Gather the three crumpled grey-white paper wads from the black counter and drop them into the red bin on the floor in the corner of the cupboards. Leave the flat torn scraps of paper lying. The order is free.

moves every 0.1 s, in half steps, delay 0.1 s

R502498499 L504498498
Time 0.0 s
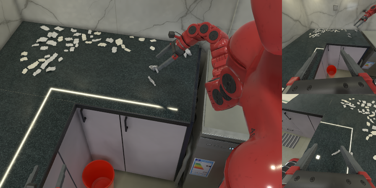C552 R520745495431572492497509600080e587703456 L425718348499537593600496502080e467667271

R502508504504506503500
R499526507508516507500
R501548511513530511500
R501562511514540513500
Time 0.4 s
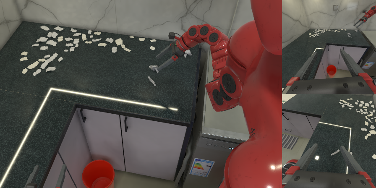C552 R520747496430571496501507600080e587704454 L425718348499537593600496502080e467667271

R504572512513548511500
R505574513509552509500
R508576511507554505500
R509576509506556503500
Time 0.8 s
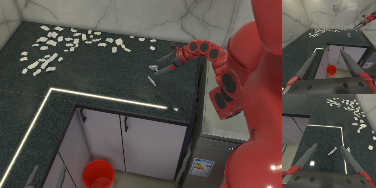C552 R520758498428567517524502597080e591714443 L425718348499537593600496502080e467667271

R511574508505554502500
R512570505503552501500
R510558502503544501500
R509546500503536501500
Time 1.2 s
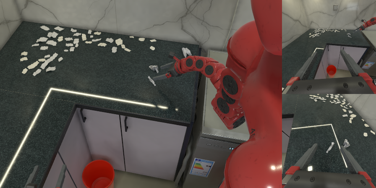C552 R522769500436567537550501587080e592720433 L425718348499537593600496502080e467667271

R507532501503526501500
R506518499
R503508501500510500500
hold
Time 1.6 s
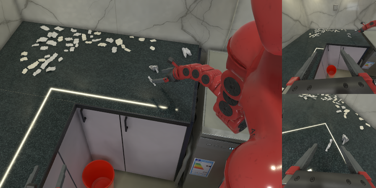C552 R522774500441567546561500579080e592723428 L425718348499537593600496502080e467667271

R502500499500502500500
hold
hold
hold
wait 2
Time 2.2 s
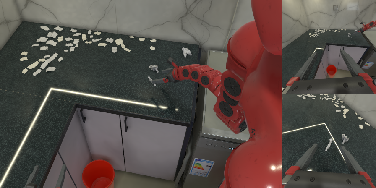C552 R522775500442567546562500578080e592723428 L425718348499537593600496502080e467667271

hold
R504496498
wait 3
R501502502500502500500
R490520515500512500500
R474542528500524500500
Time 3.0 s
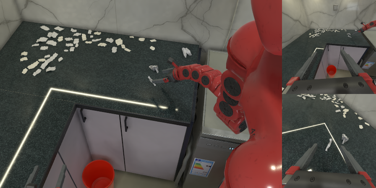C552 R523775500442567546562500578080e592723428 L425718348499537593600496502080e467667271

R465562537500528500500e422548498
R462572536500528500500e409560492
R472568528500520500500e416558488
R476554519e431544489
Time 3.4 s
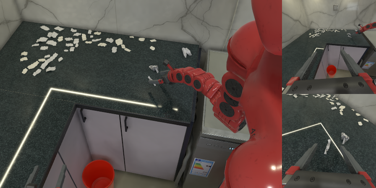C552 R519783504447567553571500570080e584729428 L425718348499538593600496502080e467667271

R487536509e455526492 L502496499
R495520503502504499500e475514495
Re487506498
hold
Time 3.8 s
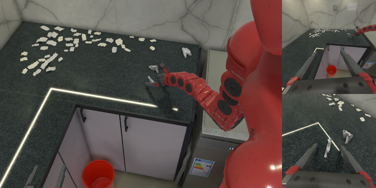C552 R516790507450567555574500567080e575734427 L425718348499537593600496502080e467667271

hold
hold
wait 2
R502496499500500500460
R502496499500500500460
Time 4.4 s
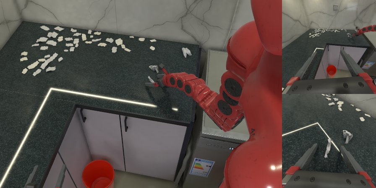C552 R515790507451566556575500566080e575734427 L425718348499537593600496502080e467667271

R502498499500500500460
R503498501500500500460
R501498502500500500460
R501498502500500500460
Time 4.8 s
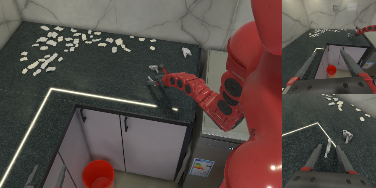C552 R515790507451567556575500566042e575734427 L425718348499537593600496502080e467667271

hold
R502498499
hold
hold
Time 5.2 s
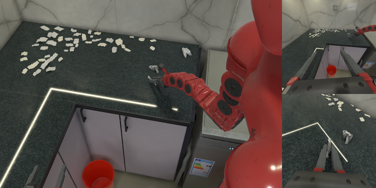C552 R515790507451566556575500566013e575734427 L425718348499537593600496502080e467667271

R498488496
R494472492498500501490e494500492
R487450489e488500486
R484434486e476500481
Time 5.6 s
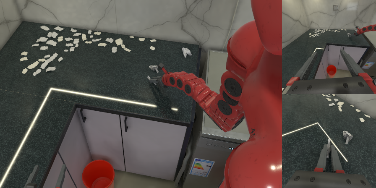C552 R515788506451567556575500566011e575734426 L425718348499537593600496502080e467667271

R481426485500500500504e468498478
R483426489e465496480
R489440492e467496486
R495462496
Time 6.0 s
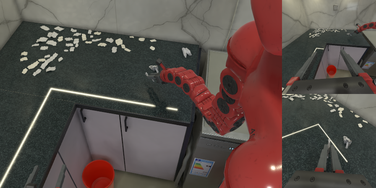C552 R512778504451567556575499566010e571734423 L425718348499537593600496502080e467667271

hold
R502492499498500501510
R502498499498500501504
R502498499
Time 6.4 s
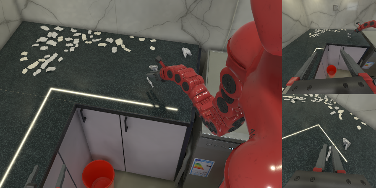C552 R511774504451567556575500566015e569734422 L425718348499537593600496502080e467667271

hold
R502498499500500500540
R502498499500500500540
R502498499500500500540
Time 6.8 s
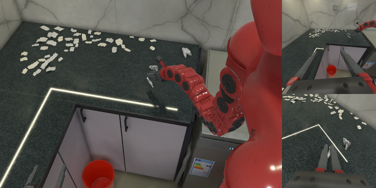C552 R511775504451567556575500566015e569734422 L425718348499537593600496502080e467667271

R502498499500500500540
R502498499500500500540
R503498501500500500532
hold
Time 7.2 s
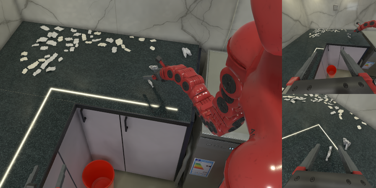C552 R511775504451567556575500566070e569734422 L425718348499537593600496502080e467667271

hold
R502498499
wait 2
R507520501500512500500e479512482
R511544503500522500500e457522466
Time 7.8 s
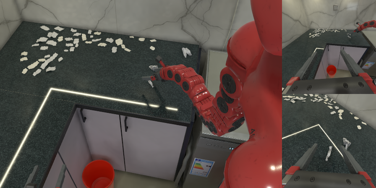C552 R511775504451567556575500566080e569734422 L425718348499537593600496502080e467667271

R512568505500530500500e439528458
R508576507501528502500e430526462
R502568508503520501500e437518475
R498556508e448510487
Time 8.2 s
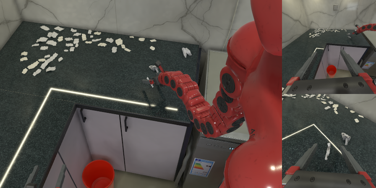C552 R512784505459567562583501555080e562737417 L425718348499537593600496502080e467667271

R497532506502506499500
hold
hold
hold
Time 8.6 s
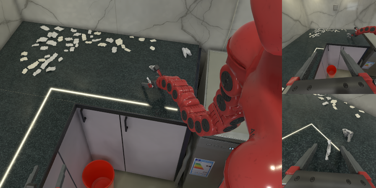C552 R512790506461567563585500552080e556738416 L425718348499537593600496502080e467667271

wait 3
R503498501500500500460
R503498501500500500460
R503498501500500500460
R502498499500500500460
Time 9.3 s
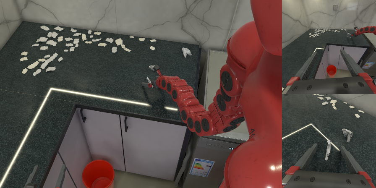C552 R512790506461567564585500552076e555738416 L425718348499537593600496502080e467667271

R502498499500500500460
R500498500500500500462
hold
hold
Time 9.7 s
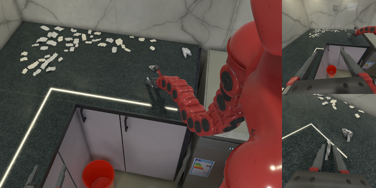C552 R512790506462567564585500552019e555738416 L425718348499537593600496502080e467667271

R502498499501500502495
hold
R499488498500500500495
R494470494500500500504e479490491
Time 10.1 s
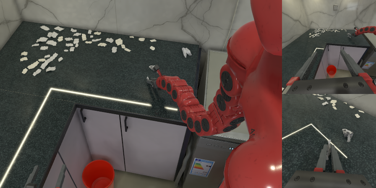C552 R512790506461567564585500552012e555738416 L425718348499537593600496502080e467667271

R487450489e461480482
R484434486e446470475
R483430484e439462476
R485430485e440458477
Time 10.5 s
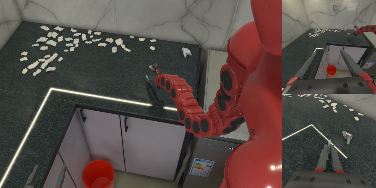C552 R510785504461567564585500552011e551736413 L425718348499537593600496502080e467667271

R489446488e450462483
R494466492e468474490
R499480498
hold
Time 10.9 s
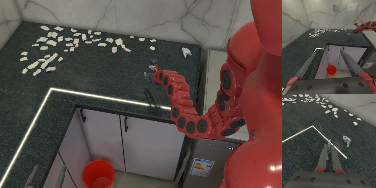C552 R508776502461567564585500552010e543731410 L425718348499537593600496502080e467667271

hold
hold
hold
R471496475500494500500
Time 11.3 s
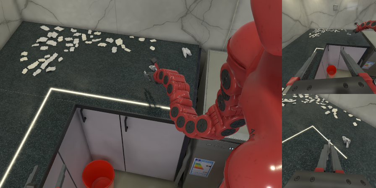C552 R508775503461567564585500552010e543730410 L425718348499537593600496502080e467667271

R441492450501488502500
R408490422501480502500
R391490406502476504500
R382490398502472504500
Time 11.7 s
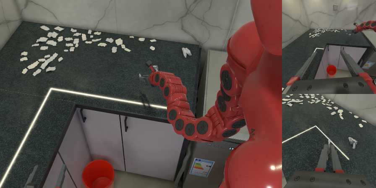C552 R499774495457566561582500557010e540729406 L425718348499537593600496502080e467667271

R379492392502472504500e466492436
R380494390502470504500
R379496388501470502500
R379500388501470502500
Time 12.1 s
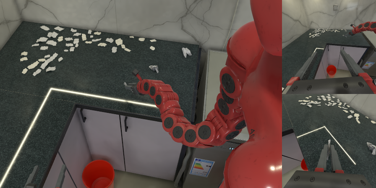C552 R480773479448565555573500568010e534728396 L425718348499537593600496502080e467667271

R376502387501470502500
R376510387501468502500
R380518390501468502500
R383532395501468502500
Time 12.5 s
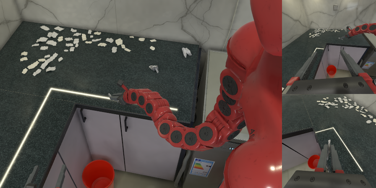C552 R462774462440565547561500579010e529725388 L425718348499537593600496502080e467667271

R386550397501468502500
R389568407500468500500
R395582413497468499500
R408588425497470499500
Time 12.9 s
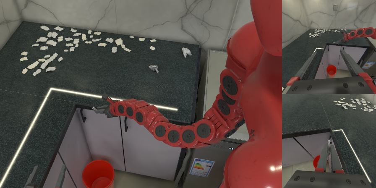C552 R443782447433565537548499588010e524726386 L425718348499537593600496502080e467667271

R422590430496472497500
R439580442496474497500
R455568454496478497500
R473546471
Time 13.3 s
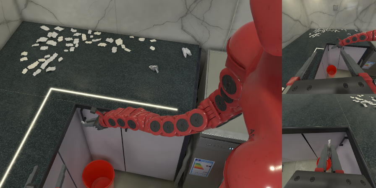C552 R431795436430566527535499594010e520729395 L425718348499538593600496502080e467667271

hold
R498506501
hold
hold
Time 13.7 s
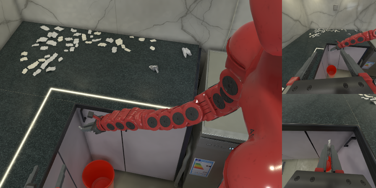C552 R428799434429567523531500595010e518729402 L425718348499537593600496502080e467667271

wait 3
R503498501 L503498501
R503502501e496510500 L503504501
R503510501e500514500 L503510501e498516501
R503518501e497526499 L503520501e498526501
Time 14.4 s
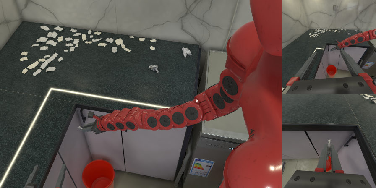C552 R428800434429567523531500595010e518729403 L425718348499537593600496502080e467667271

R504528498e497534499 L503528501e498534501
R504538500e498542501 L504538500e496542502
R504546500e496550502 L504546498e496548502
R503554501e496554505 L504554498e496558502
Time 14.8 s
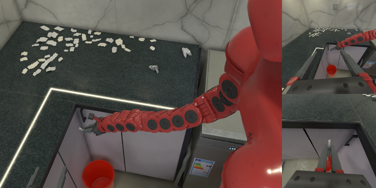C552 R428804434429567523531500595010e518734402 L425722348499537593600496502080e467671271

R503560501e494554510 L503560501e495562503
R503558501e494552510 L503558501e495562503
R503552501e495550507 L503554501e495558503
R503548501e496550505 L503550501e496556502
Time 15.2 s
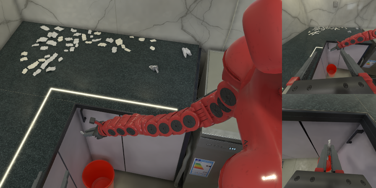C552 R428813434429567523531500595010e517742403 L425731348499537593600496502080e467680271

R503544501e497550504 L503548501e496552502
R503550501e497554504 L503552501e496558502
R503552501e497556504 L503554501e496560502
R501556502e496558505 L503556501e496562502
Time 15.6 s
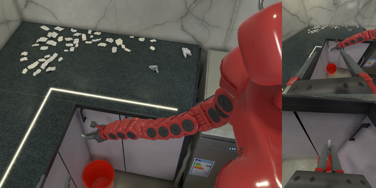C552 R428821434429567523531500595010e517750403 L425739348499537593600496502080e467688271

R501554502e497556504 L503554501e496560502
R503552501e496556502 L503552501e496558502
R503546501e498552501 L504548500e496554502
R503546501e498552501 L504548498e496552502
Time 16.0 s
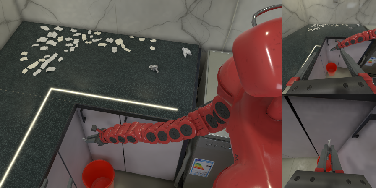C552 R428830434429567523531500595010e517758403 L425748348499537593600496502080e467697271

R503552501e497554504 L504552498e496556502
R503554501e497556504 L502554499e496560502
R502554499e497556504 L503556501e496562502
R503554501e498558501 L503556501e496560502
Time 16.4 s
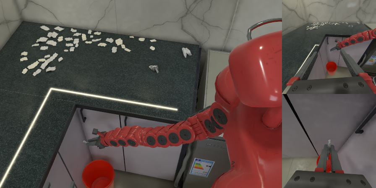C552 R428838434429567523531500595010e517766403 L425756348499537593600496502080e467705271

R503550501e498554501 L503550501e496556502
R503546501e499548503 L503546501e499550503
R503546501e498550501 L503548501e496552502
R504546500e498550501 L503548501e496552502
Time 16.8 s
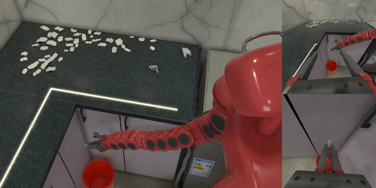C552 R428846434429567523531500595010e517775403 L425764348499537593600496502080e467713271

R503546501e499548503 L503546501e498550501
R503546501e497548504 L503548501e496552502
R503546501e497548504 L503546501e498552501
R503544501e498548501 L502546499e498552501
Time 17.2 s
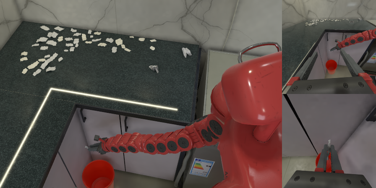C552 R428854434429567523531500595010e517782403 L425772348499537593600496502080e467720271

R503544501e499546503 L502544499e498548501
R503546501e499548503 L502546499e498550501
R504548498e498550501 L503548501e499552503
R502546499e498550501 L503546501e498552501
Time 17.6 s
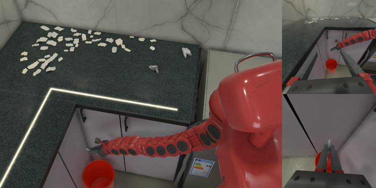C552 R428861434429567523531500595010e517789403 L425779348499537593600496502080e467728271

R503546501e498550501 L503546501e499552503
R503544501e499548503 L503544501e498550501
R503548501e499552503 L503548501e498554501
R503554501e497556504 L503554501e496560502
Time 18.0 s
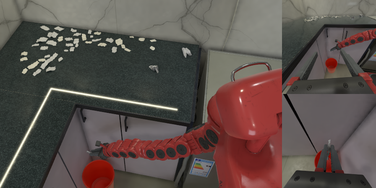C552 R428868434429567523531500595010e517797403 L425786348499537593600496502080e467735271

R502554499e496556505 L502554499e498558501
R502552499e496556502 L502554499e496560502
R502550499e498554501 L502552499e496558502
R502550499e498554501 L503552501e498556501
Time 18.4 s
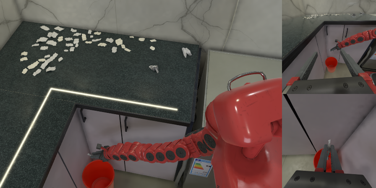C552 R428877434429567523531500595010e517805403 L425795348499537593600496502080e467744271

R502552499e496554502 L503552501e496556502
R503546501e496550502 L503548501e499550503
R503542501e497546504 L503544501e498548501
R504544503e499548503 L503544501e499548503
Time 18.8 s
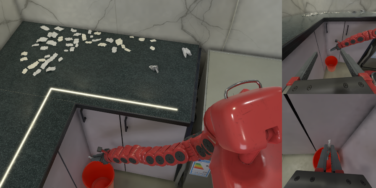C552 R428885433429567523530500595010e517813403 L425803348499537593600496502080e467752271

R503550501e498554501 L503548501e498554501
R500548500e496552502 L502548499e498554501
R500544500e496548502 L502546499e498552501
R503538501e499546498 L502540499e498546501
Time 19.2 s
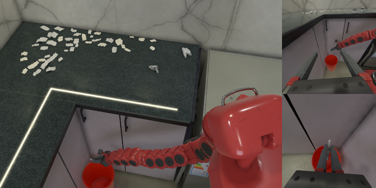C552 R428892434429567523530500595010e517821403 L425810348499537593600496502080e467759271

R503534501e501544497 L503534501e499540503
R503524501e502538495 L502524499e498532501
R503516501 L502516499
hold
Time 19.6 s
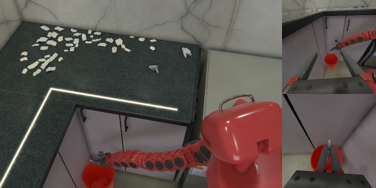C552 R428898434429567523531500595010e517828403 L425816348499537593600496502080e467765271

hold
hold
R504500498
hold
